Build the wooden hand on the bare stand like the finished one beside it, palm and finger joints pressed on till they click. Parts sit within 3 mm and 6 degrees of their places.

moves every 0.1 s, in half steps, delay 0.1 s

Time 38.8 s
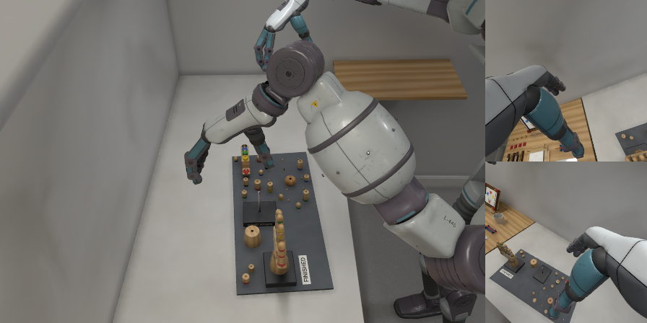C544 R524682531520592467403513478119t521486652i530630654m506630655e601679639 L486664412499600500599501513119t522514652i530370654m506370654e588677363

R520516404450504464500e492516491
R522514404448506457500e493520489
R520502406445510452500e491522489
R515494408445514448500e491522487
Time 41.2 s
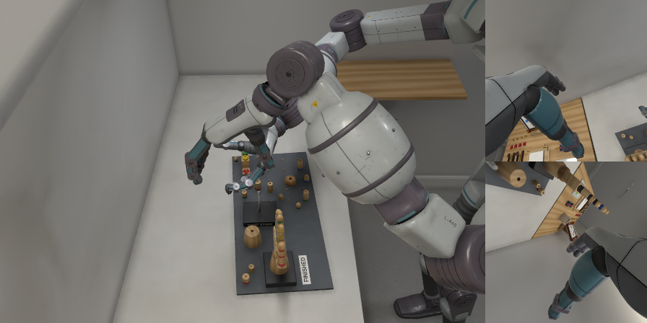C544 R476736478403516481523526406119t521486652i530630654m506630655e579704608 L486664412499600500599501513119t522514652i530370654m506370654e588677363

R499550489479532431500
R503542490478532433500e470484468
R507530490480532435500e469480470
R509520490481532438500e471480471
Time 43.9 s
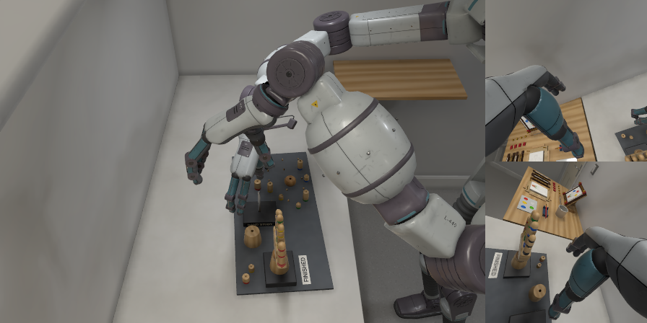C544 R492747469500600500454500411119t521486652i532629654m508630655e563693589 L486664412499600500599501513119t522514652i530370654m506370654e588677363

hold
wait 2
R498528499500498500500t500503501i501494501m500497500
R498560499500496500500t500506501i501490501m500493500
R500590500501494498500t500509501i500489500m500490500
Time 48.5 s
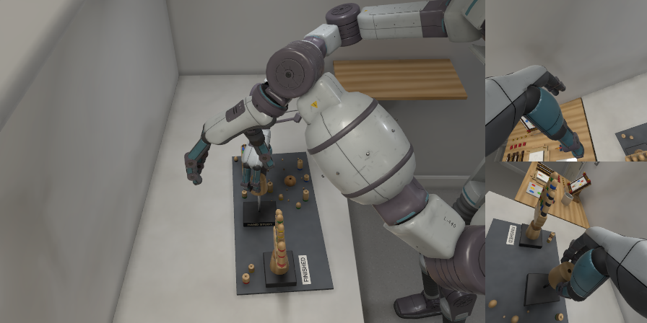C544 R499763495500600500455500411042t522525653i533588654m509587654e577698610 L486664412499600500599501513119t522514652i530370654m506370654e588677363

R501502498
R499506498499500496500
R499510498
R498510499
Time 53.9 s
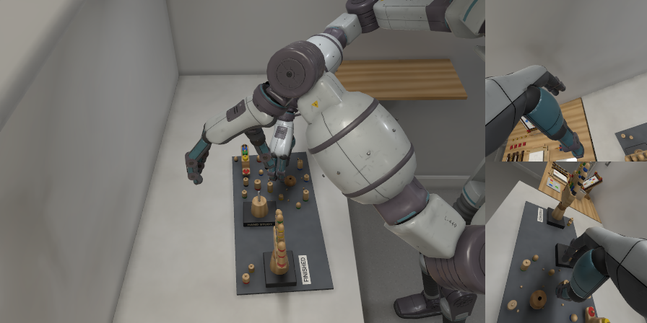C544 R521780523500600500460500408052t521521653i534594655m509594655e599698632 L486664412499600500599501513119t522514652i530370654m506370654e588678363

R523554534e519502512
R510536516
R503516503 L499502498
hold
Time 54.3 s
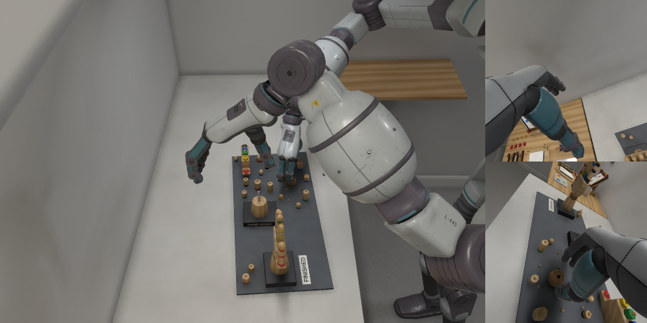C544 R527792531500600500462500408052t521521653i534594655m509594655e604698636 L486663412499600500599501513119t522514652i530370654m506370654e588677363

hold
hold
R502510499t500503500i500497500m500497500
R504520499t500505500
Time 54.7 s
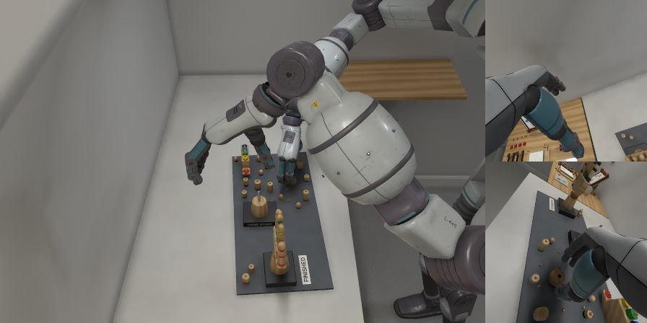C544 R527792531500600500462500408052t521521653i534594655m509594655e604698635 L486664412499600500599501513119t522514652i530370654m506370654e588677363

R504526499t500501500i500498500m500499500
R500526500t500503500i500496500m500497500
R498526499t500504500i500494500m500495500
R500524500i500494500m500495500
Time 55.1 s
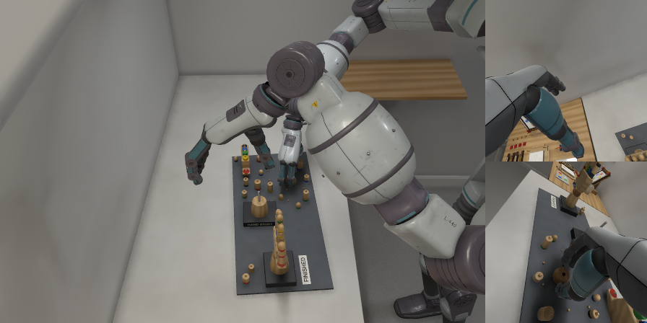C544 R528797530500600500462500408046t521524653i534591655m509591654e604701635 L486664412499600500599501513119t522514652i530370654m506370654e588677363

R500518500t500504500i500494500m500495500
R500512500t500504500i500494500m500495500
Rt500504500i500494500m500495500
Rt500499500i500499500m500495500
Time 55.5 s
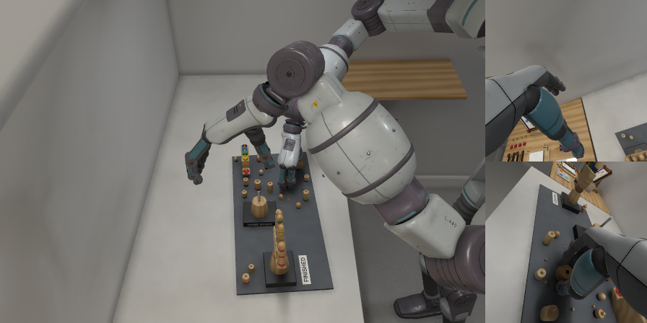C544 R527801530500600500462500408034t522529653i534583655m509584655e604702633 L486664412499600500599501513119t522514652i530370654m506370654e588677363

Rt500507499i499496499m500497499
Rt501517496i499492497m500494497
R500496500t502524494i498489497m500492496
R499472498
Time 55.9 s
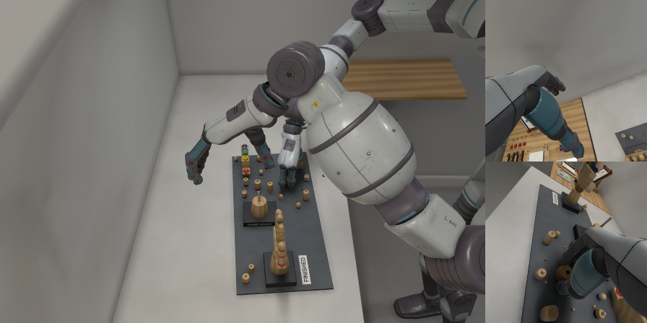C544 R527801530500600500462500408031t521530653i534581655m509582654e604702633 L486664412499600500599501513119t522514652i530370654m506370654e588677363

R495442494t502523494i498488497m499490497
R483420478500502500500t502524493i498487496m499489496
R472414462500504500500t502525493i498486496e474476490
R458418446500504500500m500489496
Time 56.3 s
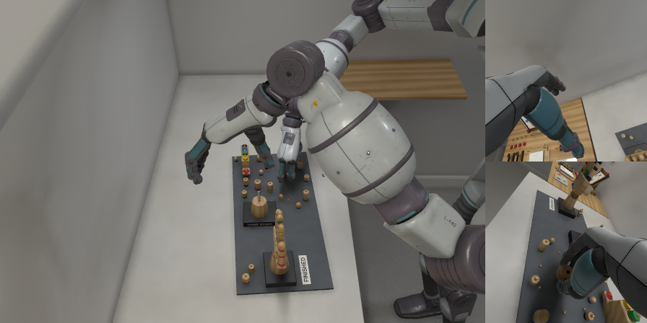C544 R526791529500600500461500408030t522531653i534581655m509582654e604699635 L486663412499600500599501513119t522514652i530370654m506370654e588677363

R450424437500504500500
R446438430501504498500
R441442426500504500500
R439448423499504502500
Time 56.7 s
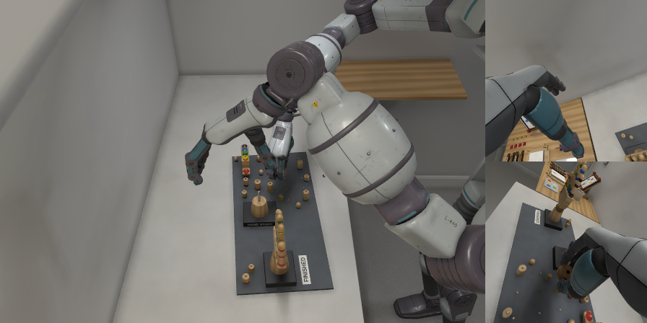C544 R516775516500600500459500409030t522531653i534581655m509582654e594697628 L486664412500600500599500513119t522514652i530370654m506370654e589677363

R439456423499506502500e437500439
R442472428e442502437
R450488437500504500500e453506442
R468510459e474510461
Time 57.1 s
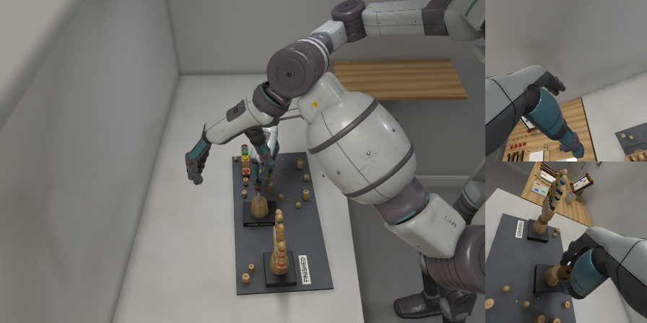C544 R504766500500600500455500410030t522531653i534581655m509582654e581698615 L486664412500600500599500513119t522514652i530370654m506370654e588678363

R488528484
R498524499
hold
hold
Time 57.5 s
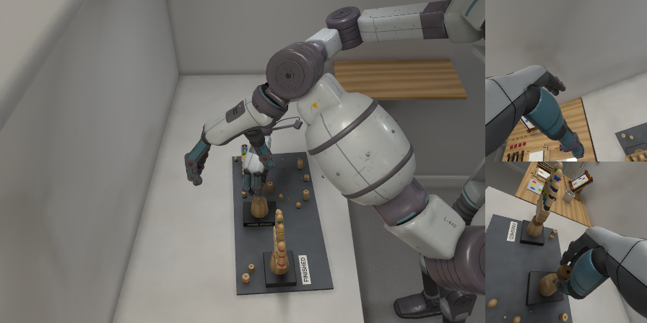C544 R499769495500600500455500411030t522531653i534581655m509582654e577700609 L486664412499600500599501513119t522514652i530370654m506370654e588677363

hold
hold
hold
R500502500
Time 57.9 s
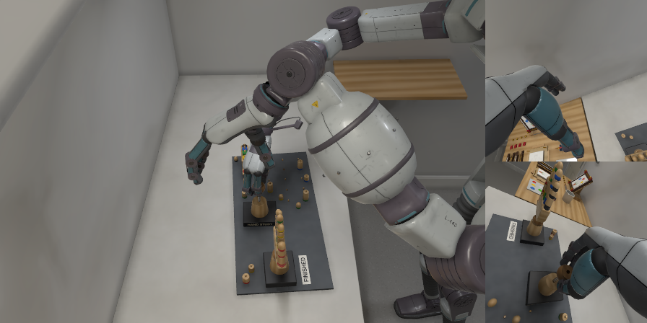C544 R500769495500600500455500411030t522531653i534581655m509582654e577700609 L486664412499600500599501513119t522514652i530370654m506370654e589677363

R502504501
R502506499
R502508499
R501508498
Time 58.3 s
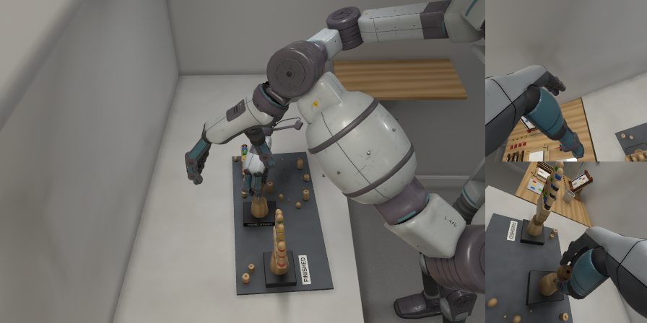C544 R500770495500600500455500411030t522531653i534581655m509582654e577701609 L486664412499600500599501513119t522514652i530370654m506370654e588677363

R500508500
R500508500
R500508500
R500506500
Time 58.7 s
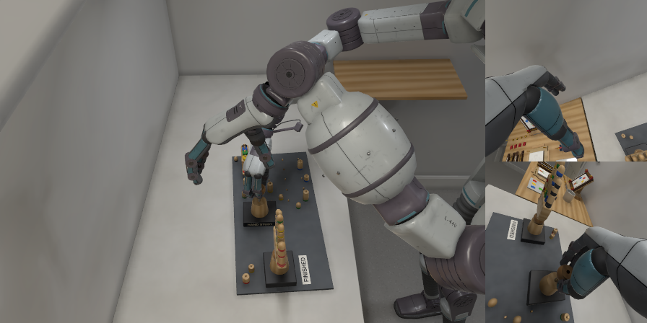C544 R500772495500600500455500411030t522532653i534581655m509582654e578702608 L486664412499600500599501513119t522514652i530370654m506370654e588677363

hold
hold
hold
R500516500
R500532500
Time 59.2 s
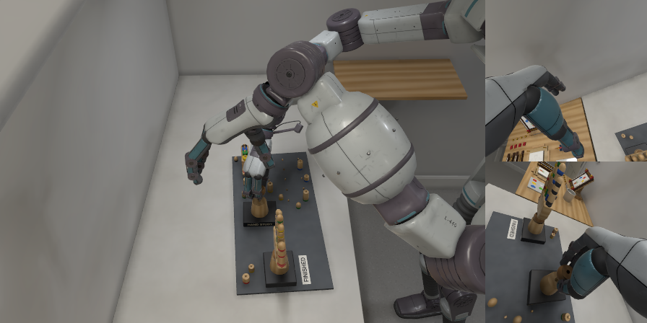C544 R500774495500600500455500411030t522532653i534581655m509582654e578702608 L486664412499600500599501513119t522514652i530370654m506370654e588677363

R500542500
R499538502
R499528502
R500514500
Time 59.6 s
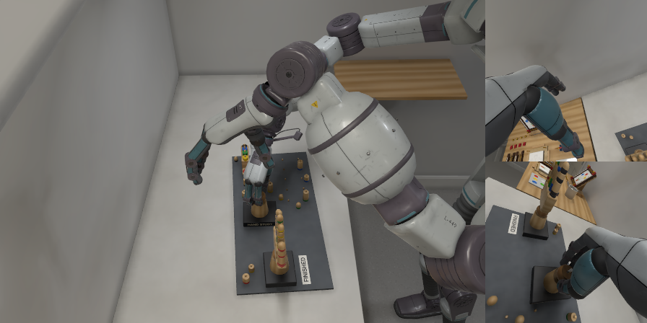C544 R500781495500600500455500411030t522532653i534581655m509582654e578705607 L486664412499600500599501513119t522514652i530370654m506370654e588677363

R500506500
hold
hold
Rt501519495i499490497m500491497
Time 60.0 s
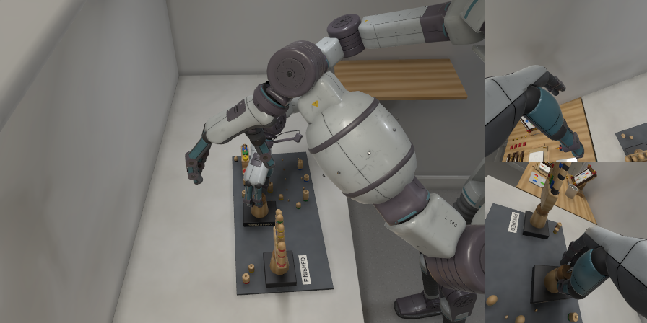C544 R500782495500600500455500411030t522532653i534581655m509582654e578706606 L486664412499600500599501513119t522514652i530370654m506370654e589677363

Rt500507499i500496499m500497499
Rt500499500i500501500m500501500
hold
Ri499501500m500501500
Rt500499500
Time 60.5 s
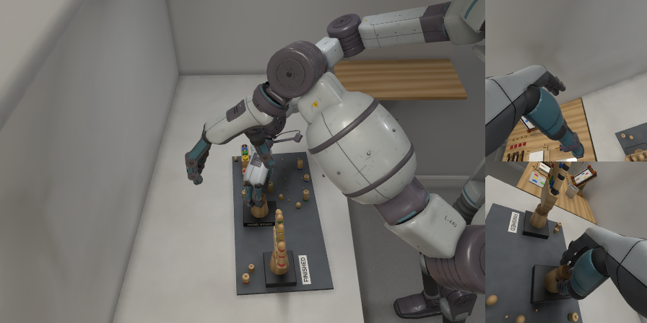C544 R500782495500600500455500411033t521529653i534583655m509583654e578706606 L486664412499600500599501513119t522514652i530370654m506370654e588677363

Rt500498500i500503500m500503500
Rt500494500i500508500m500507500
Rt500495500i500508500
Rt500498500i500504500
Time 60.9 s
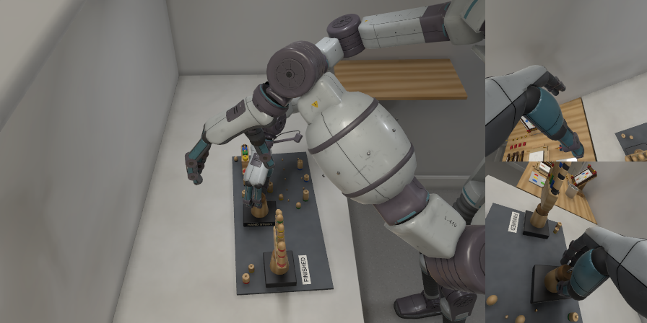C544 R500782495500600500455500411043t521526653i534589655m509588654e578706606 L486664412499600500599501513119t522514652i530370654m506370654e588677363

R500494500t500501500m500501500
R500472500t500501500m500501500
R500448500e495472511
R497438503500496500500
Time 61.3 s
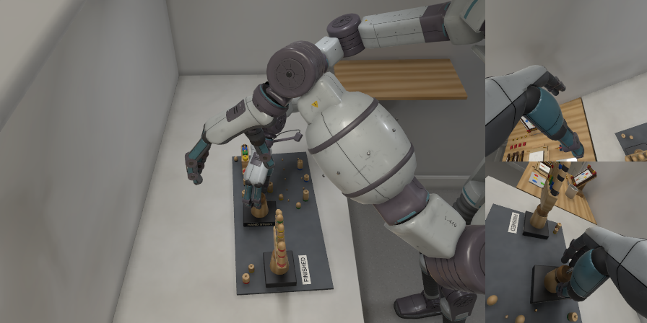C544 R500780495500600500455500411045t521525653i534591655m509591654e578706607 L486664412499600500599501513119t522514652i530370654m506370654e588677363

R492446506500488500500i500499500
R483466514500476500500t500501500m500499500
R474482524500468500500
R472494531501464498500
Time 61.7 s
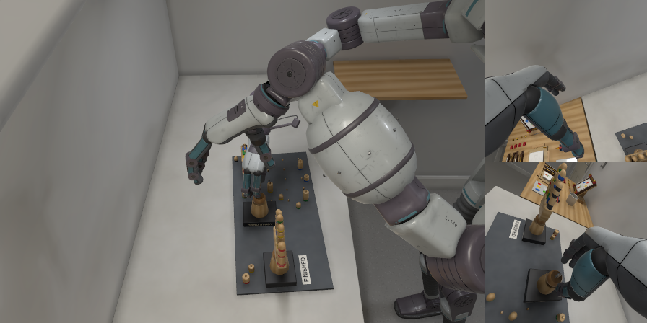C544 R497769497499600500466500406045t521526653i534590655m509591654e576700608 L486664412499600500599501513119t522514652i530370654m506370654e589677363

R473494534501462498500m500499500
R475494536500462500500
R476496537500462500500
R480500538502462501500
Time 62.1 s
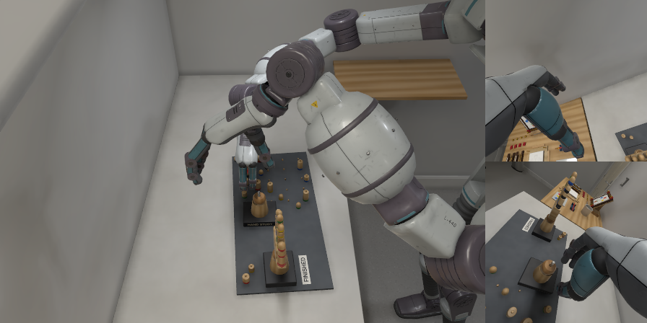C544 R492768503500600499489499401044t521526653i534590655m509590654e574700605 L486664412499600500599501513119t522514652i530370654m506370654e588677363

R480500538502462501500
R482500539502462499500
R484500539502462499500e476488470
R486502542502462501500e477486472
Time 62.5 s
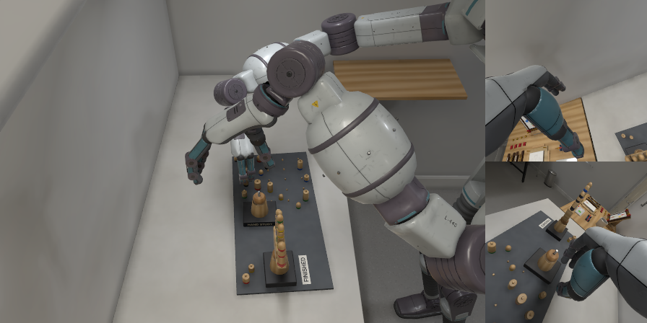C544 R488767511500600499517499401044t521526653i534590655m509590654e571701599 L486664412499600500599501513119t522514652i530370654m506370654e589677363

R488502540502462501500
R490502541504462499500
R489502543504462499500
R491504543504462501500
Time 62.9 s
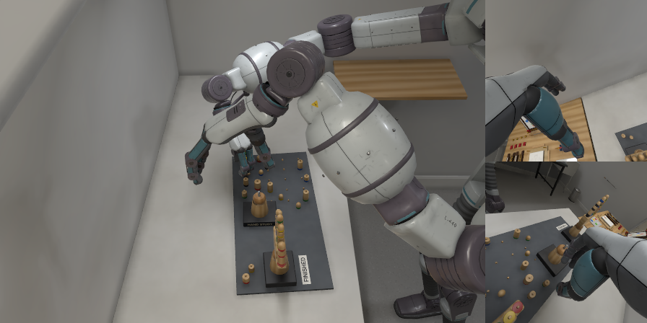C544 R486767520500600498544499410044t521526653i534590655m509590654e567698593 L486664412499600500599501513119t522514652i530370654m506370654e588677363

R494506542504462501500
R496504543504462499500
R496506543504462499500
R498506543502462501500
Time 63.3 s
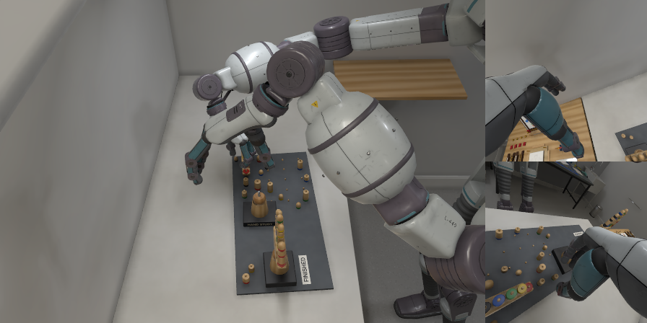C544 R484768530500600499569499428044t521526653i534590655m509590654e562696585 L486664412499600500599501513119t522514652i530370654m506370654e588677363

R499506544504462501500e484482476
R501506544504460499500e485482479
R502504542504460501500e489486482
R506510543504462501500e493492489
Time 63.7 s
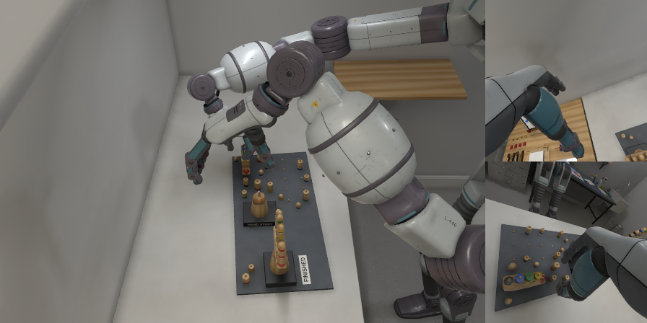C544 R484769539500600498587499450044t521526653i534590655m509590654e560694582 L486663412499600500599501513119t522514652i530370654m506370654e588678363

R506506543504462501500e495490494
R508508542504462499500e496494499
R511514541502462499500e500498506
R513514539502462501500e504498514
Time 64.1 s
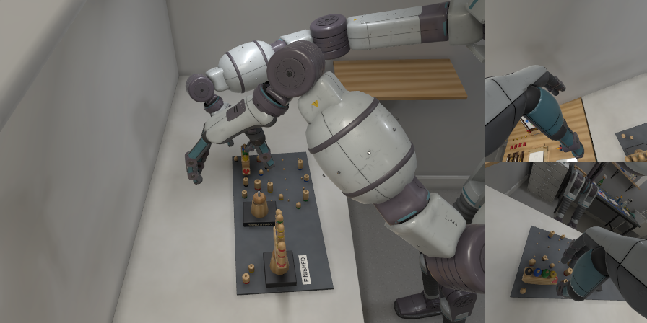C544 R485770547500600499596500473044t521526653i534590655m509590654e560692581 L486664412499600500599501513119t522514652i530370654m506370654e589677363

R512512537502462501500e507494517
R513520527502470501500
R512532516502478499500
R504520507502488501500
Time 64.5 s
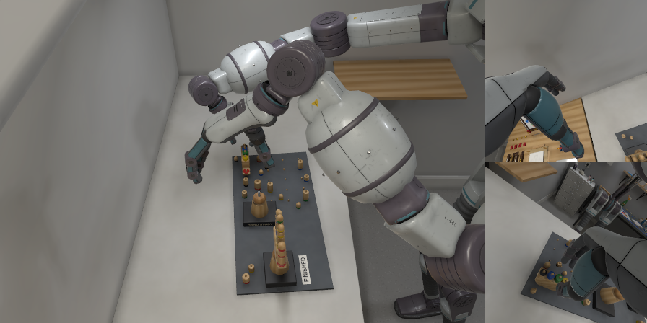C544 R488773554500600499600500498044t521526653i534590655m509590654e560692584 L486664412499600500599501513119t522514652i530370654m506370654e588677363

hold
hold
hold
R502508501
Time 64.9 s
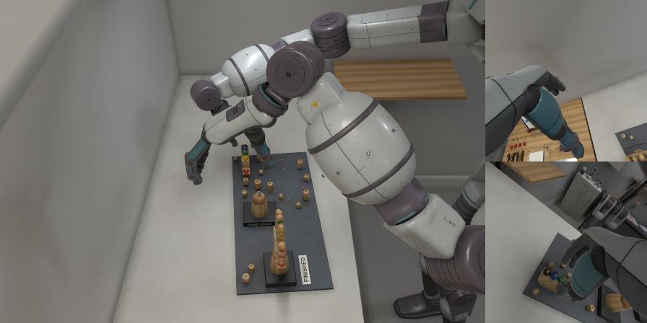C544 R488776555500600500600500504044t521526653i534590655m509590654e561693584 L486664412499600500599501513119t522514652i530370654m506370654e588677363

R500516500t500501500i500499500m500499500
R501528498t500503500i500498500
R501532498t500501500m500499500
R500536500
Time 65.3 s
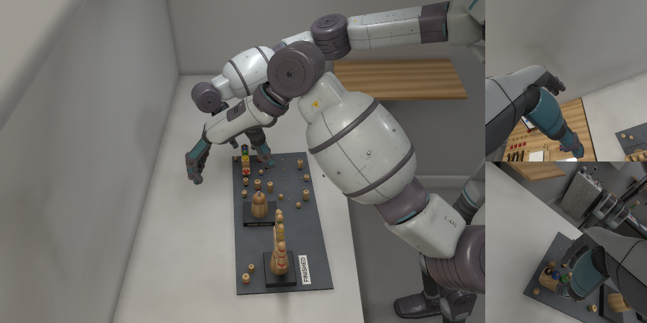C544 R488780555500600500600500503041t521527653i534588655m509589654e561695583 L486664412499600500599501513119t522514652i530370654m506370654e588678363

R499536502t500506499i500496499m500496499
R499536502t500501500i500498500m500499500
R500536500t500503500i500495500m500496500
R501526498t500503500i500496500m500496500
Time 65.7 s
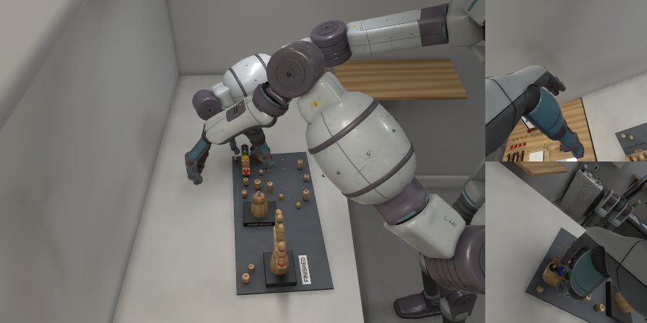C544 R488787555500600500600500503035t522530653i534586654m509587654e561698580 L486664412499600500599501513119t522514652i530370654m506370654e588677363

R500514500i500495500m500496500
Rt500503500i500495500m500496500
Rt500503500i500495500m500496500
R500500500500498500500t500503500i500498500m500496500
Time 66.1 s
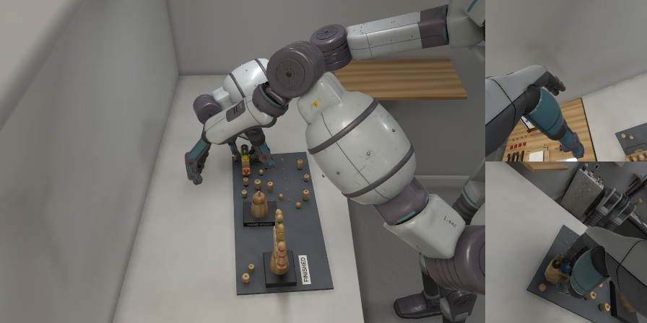C544 R488790555500600500600500503028t522533653i534580655m509582654e561700578 L486664412499600500599501513119t522514652i530370654m506370654e588677363

R500500500t500499500i500501500m500496500
Rt501509498i499494498m500497498
R500496500t502521494i498488496m499492496
R500478500500502500500t503532489i498483495m499487494
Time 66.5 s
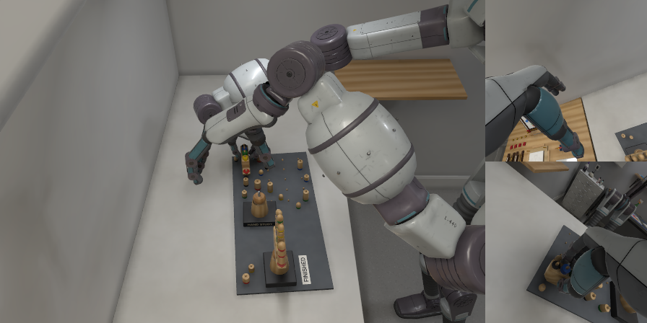C544 R488790555500600500600500504025t522534653i534579655m509579654e561700578 L486664412499600500599501513119t522514652i530370654m506370654e588677363

R501458496500506500500t503533488i498483494m499486494
R505450476500522500500i498482494m499485494e502478521
R509454455498538499500
R512458439498550499500
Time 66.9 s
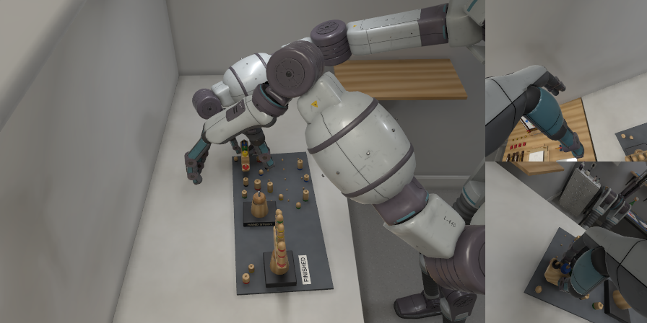C544 R489782552500600500600500494022t521536652i534578654m509579654e561696583 L486663412499600500599501513119t522514652i530370654m506370654e588677363

R512460433498554499500
R513460429498556499500
R513458429496556499500e516500536
R513458429496558499500e518498539
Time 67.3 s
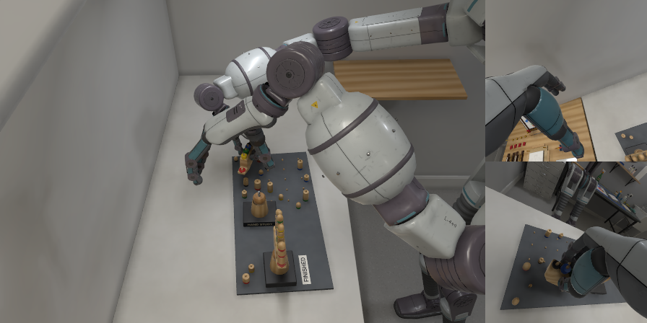C544 R491775539499600501592501461022t521536652i534578654m509579654e563697587 L486664412499600500599501513119t522514652i530370654m506370654e588677363

R513458427496558501500e520502539
R513458427496556501500e522504538
R513460427496556501500e522502538
R514462425496556499500e521502535
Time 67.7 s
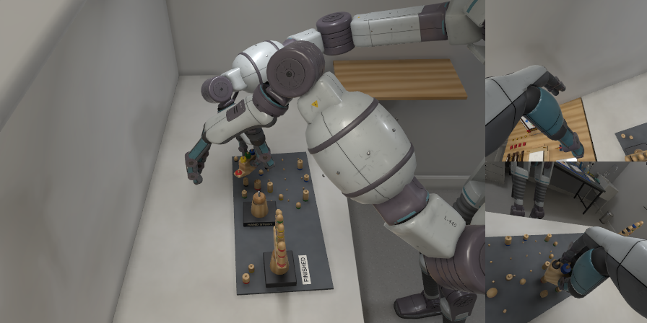C544 R494766525499600501569502428022t521536652i534578654m509579654e567697595 L486663412499600500599501513119t522514652i530370654m506370654e588677363

R514464425496556501500e519502533
R515466423496556501500e519500529
R515468423496556501500e515498525
R515478423496554501500e511498518
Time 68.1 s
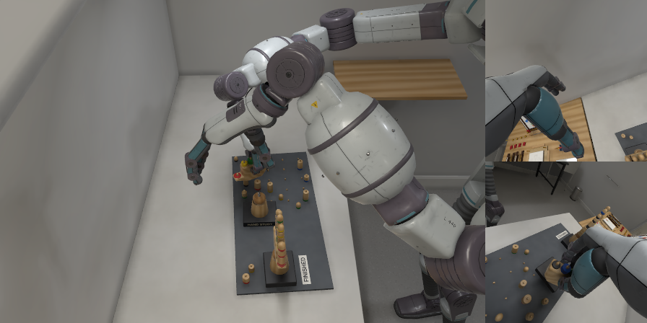C544 R497759509499600501535502406022t521536652i534578654m509579654e570696601 L486664412499600500599501513119t522514652i530370654m506370654e588677363

R513492429496548501500
R507508454498532501500
R504526480498516501500
R501524496498506501500
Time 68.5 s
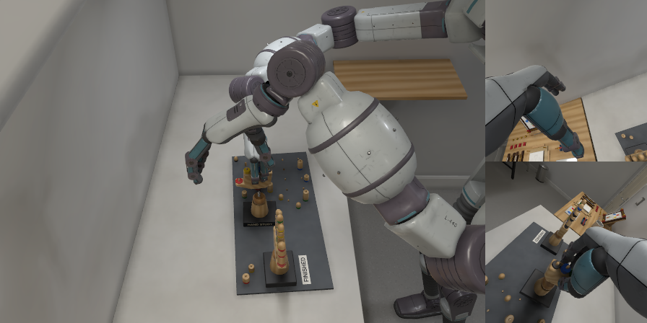C544 R500757495499600501503501400022t521536652i534578654m509579654e571696603 L486663412499600500599501513119t522514652i530370654m506370654e588677363

hold
hold
hold
hold
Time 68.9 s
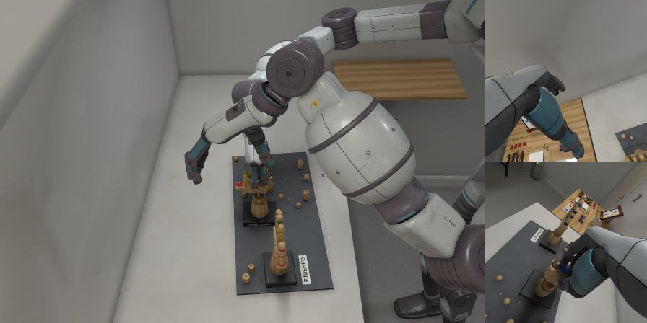C544 R500760495498600500500500400022t521536652i534578654m509579654e572698603 L486663412499600500599501513119t522514652i530370654m506370654e588677363

hold
R499500498501504498500
R499502498501508496500
R499506498501508496500
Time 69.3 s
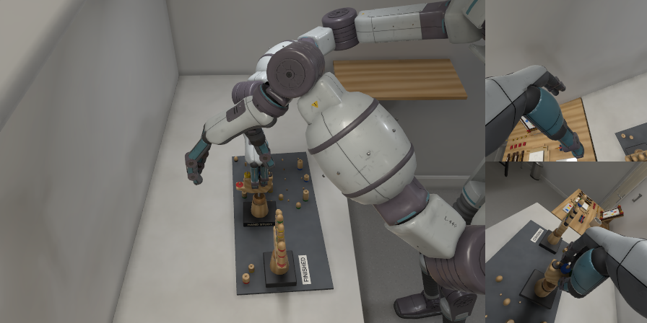C544 R500760495499600501498501400022t521536652i534578654m509579654e572698603 L486664412499600500599501513119t522514652i530370654m506370654e588677363

R500508500
R500510500
R500508500
R500506500
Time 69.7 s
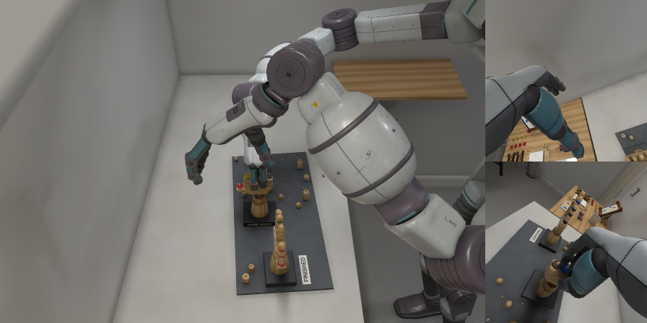C544 R500761495501600501496501400022t521536652i534578654m509579654e572698603 L486664412499600500599501513119t522514652i530370654m506370654e588677363

hold
hold
Rt505532489
hold
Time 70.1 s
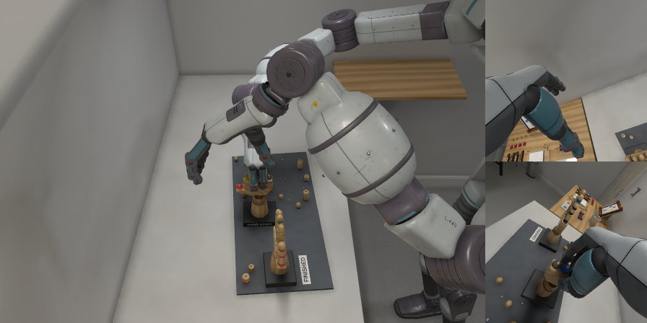C544 R500762495500600501496501400022t521536652i534578654m509579654e572699603 L486664412499600500599501513119t522514652i530370654m506370654e588677363

hold
hold
R500502500
R500506500
R500510500
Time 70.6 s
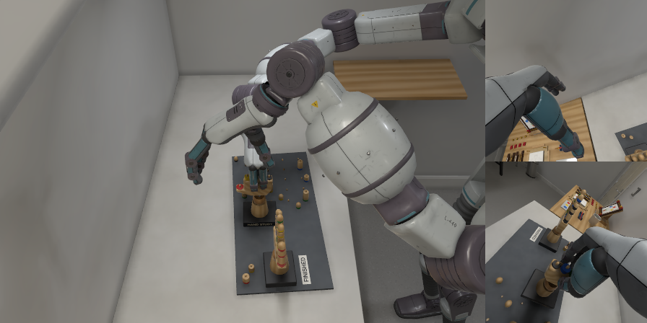C544 R500763495500600501496501400022t522536653i534578654m509579654e572699602 L486664412499600500599501513119t522514652i530370654m506370654e588677363

R500512500
R501512498
R501512498
R500512500
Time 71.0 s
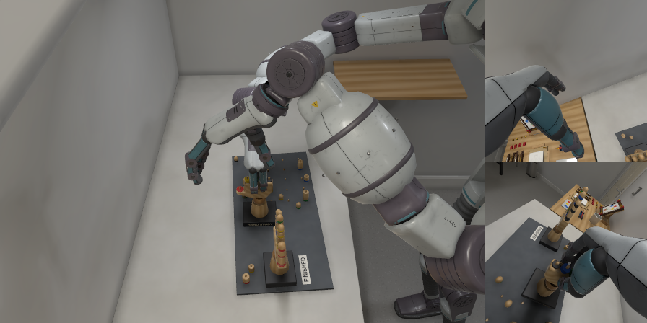C544 R500765494500600501496501400022t522536653i534578654m509579654e573700602 L486664412499600500599501513119t522514652i530370654m506370654e588677363

R502510501
R502514501
R500520500
R499524502
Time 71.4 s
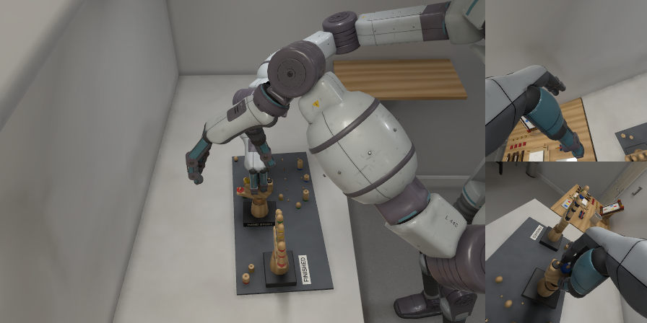C544 R500766494500600501496501400022t522536653i534578654m509579654e573701602 L486664412499600500599501513119t522514652i530370654m506370654e589677363

R498500499
R500500500t503532488
hold
R500500500
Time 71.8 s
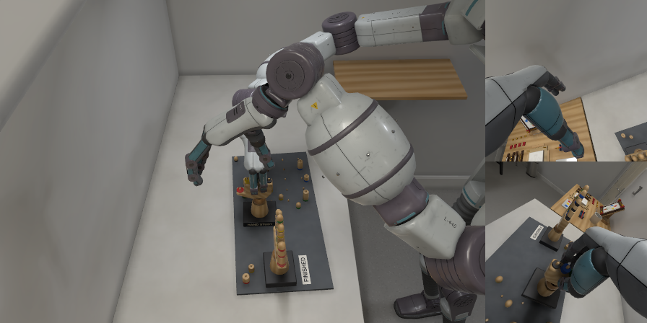C544 R500766494501600501496501400022t522536653i534578654m509579654e573701602 L486664412500600500599500513119t522514652i530370654m506370654e588678363

L502498501
hold
hold
R500498500
